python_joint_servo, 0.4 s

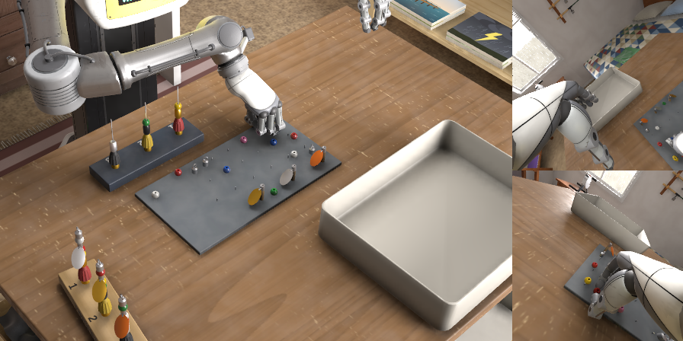R joints 78 40 -63 106 -126 79 -111, 594 16 12, 1 7 -100, 97 23 3, 3, tips 17 37 122, 19 64 123, 7 47 77, -10 43 68. L joints 99 54 -55 100 77 -98 65, 678 136 323, 0 0 -100, -100 0 0, 104, tips 9 10 133, 25 -112 135, 6 -113 135, -11 -113 131. Torso joints 570. Camera 1686 -809 1203, -58 43 -69, 56 83 5
right.servo_j([1.357, 0.700, -1.092, 1.846, -2.207, 1.380, -1.936])
right.gripper.move(0.003)
right.move_thumb(0.017, 0.037, 0.122)
right.move_index(0.019, 0.064, 0.123)
right.move_middle(0.007, 0.047, 0.077)
right.move_ring(-0.010, 0.043, 0.068)
left.servo_j([1.729, 0.940, -0.968, 1.749, 1.345, -1.703, 1.141])
left.gripper.move(0.104)
left.move_thumb(0.009, 0.010, 0.133)
left.move_index(0.025, -0.112, 0.135)
left.move_middle(0.006, -0.113, 0.135)
left.move_ring(-0.011, -0.113, 0.131)
torso.move(0.570)

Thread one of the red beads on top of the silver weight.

right.servo_j([1.405, 0.737, -1.025, 1.855, -2.125, 1.440, -1.968])
right.gripper.move(0.000)
right.move_thumb(0.017, 0.039, 0.121)
right.move_index(0.019, 0.062, 0.122)
right.move_middle(0.007, 0.047, 0.074)
right.move_ring(-0.010, 0.044, 0.066)
left.servo_j([1.731, 0.939, -0.968, 1.748, 1.346, -1.704, 1.140])
